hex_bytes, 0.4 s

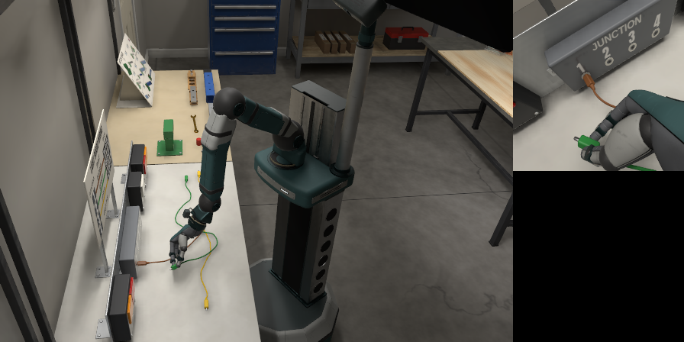R -221 1191 1080, -7 55 -83, -71 56 43, 3, tips 16 34 125, 16 58 126, 7 45 63. Base. Camera 1256, 2 59 81, 100 -4 0

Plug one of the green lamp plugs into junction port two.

7E69B663E7269D6B14FFF800800800800800800800800800800800800
